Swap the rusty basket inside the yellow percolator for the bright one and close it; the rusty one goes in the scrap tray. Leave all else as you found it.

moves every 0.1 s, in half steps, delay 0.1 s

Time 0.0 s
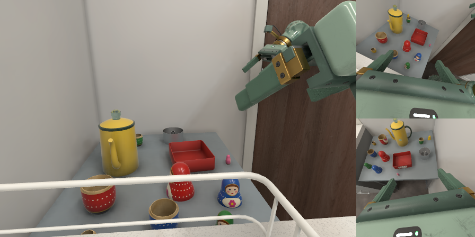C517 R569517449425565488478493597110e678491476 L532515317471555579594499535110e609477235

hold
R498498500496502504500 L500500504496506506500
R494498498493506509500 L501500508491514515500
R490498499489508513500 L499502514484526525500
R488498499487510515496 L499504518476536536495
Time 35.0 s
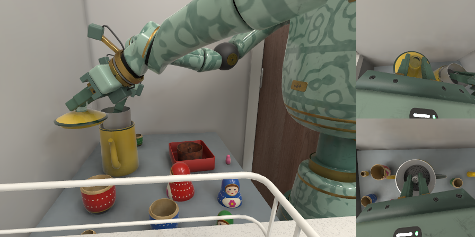C517 R451547400460591488471500596014e539501434 L443526360416551518521500598029e539478300

R502552500
R502552502
R502542500
R502530500
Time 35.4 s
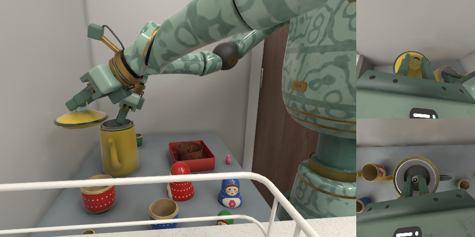C517 R451559400460591488471500596014e539501433 L443526360416551518521500598029e539478300

R500520500
R500516500
hold
hold
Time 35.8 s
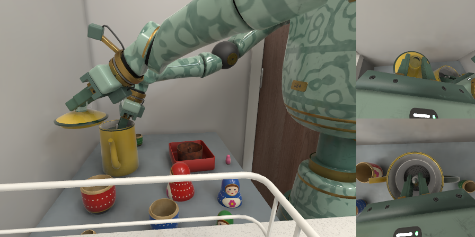C517 R451563400460591488471500596014e539500433 L443526360416551518521500598029e539478300

hold
R502500500500500500511
hold
hold
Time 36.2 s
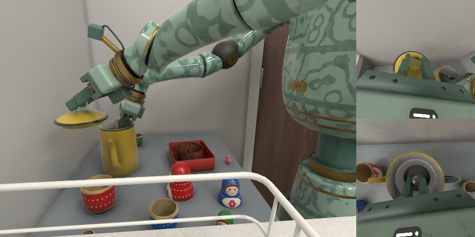C517 R451563400460591488471500596025e539500433 L443526360416551518521500598029e539478300

hold
R502492500
R502480500
R502460500
R502440500
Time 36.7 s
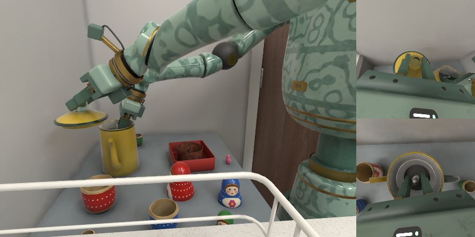C517 R451562400460591488471500596025e539501433 L443526360416551518521500598029e539478300

R500420502500502502500e504504501 L503498506
R495406507e500500498 L504500519500502500500
R484410526499504508506e497498508 L507502541500506500500
R469428552498510516500 L508504564500510500500
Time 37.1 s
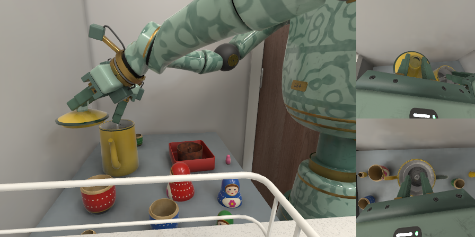C517 R450546401459590488472500596025e540502434 L444526361416551519522500598029e539478301

R456454575495514524506 L511506584500512500500
R448472588494516527500 L515508601500516500500
R447484594494518529506 L514508607500516500500
R447488594496518532500 L514506605500516500500
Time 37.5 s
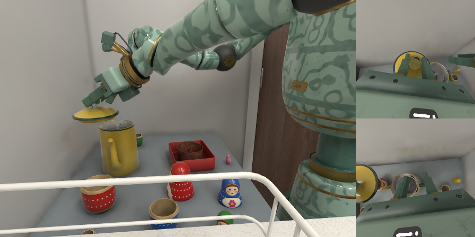C517 R442535415445583490481499598037e540502442 L446528378418551526530500595029e537480311

R450490588496516530505 L515510599500514500500
R455488579497514526500 L515514587500514500500
R465490562497512522500 L510526564500510500500
R476492543498510516500 L505542535
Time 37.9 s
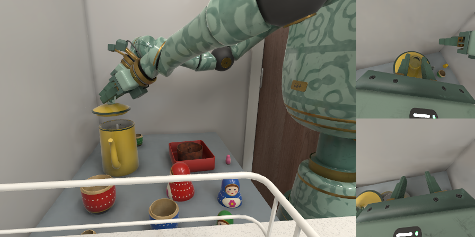C517 R431533433429570495493499600048e540503452 L448530399422552535540500592029e536480326

R489496523 L504548513500502500500
R495496509499502504500 L504542501
L502532498
L502522500
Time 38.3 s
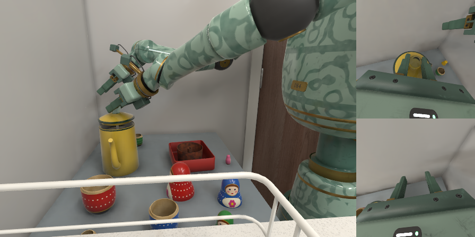C517 R427532440423564498497500600048e540502455 L449540403423552537543500590029e538485334

L502512500
hold
hold
hold
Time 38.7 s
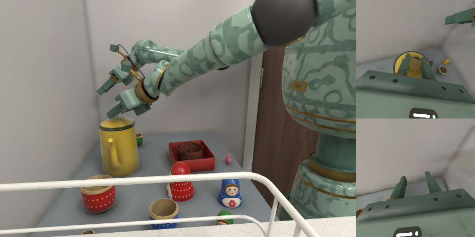C517 R427532439423564498497500600048e540502455 L449543403423552537543500590029e539486336

L500498498500500502526
hold
L502500500500500500500
hold
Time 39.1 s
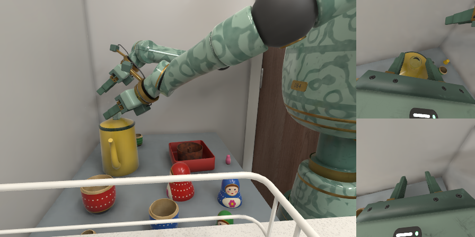C517 R427532439423564498497500600048e540502455 L449543403422551537543500590055e539487336

L504496499
L511488493
L526476487
L539464481
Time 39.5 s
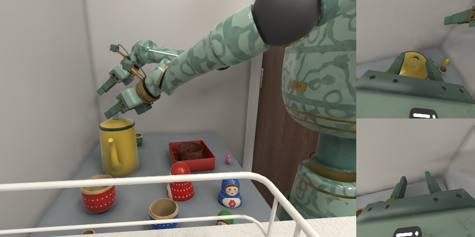C517 R427532439423564498497500600048e540502455 L451541403422551537543500590055e539487333

L552452475
L562442472
L564442472
L558448473
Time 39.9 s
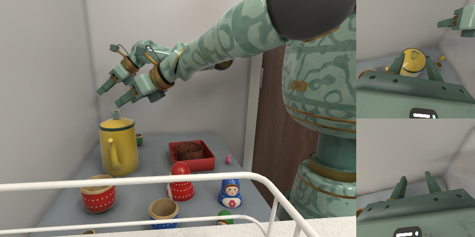C517 R427532439423564498497500600048e540502455 L462531397422551537543500590055e538485317

L545460480
L532472486
L519484492
hold
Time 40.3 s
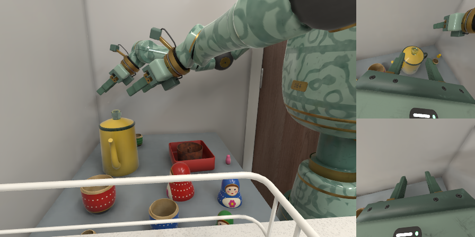C517 R427532439423564498497500600048e540502455 L471523393422551537543500590055e539484307

hold
hold
hold
hold
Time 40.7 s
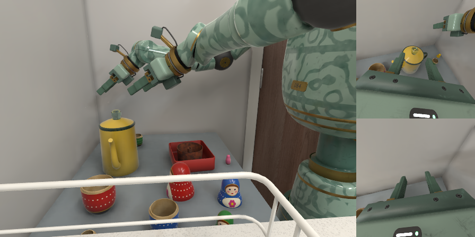C517 R427532439423564498497500600048e540502455 L471523393422551537543500590055e539484306

hold
hold
hold
hold
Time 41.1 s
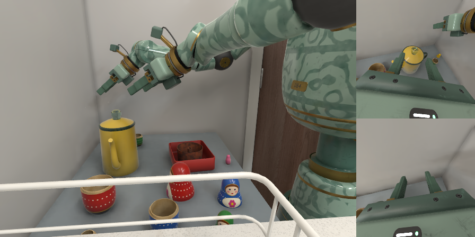C517 R427532439423564498497500600048e540502455 L471523393422551537543500590055e539484306

done
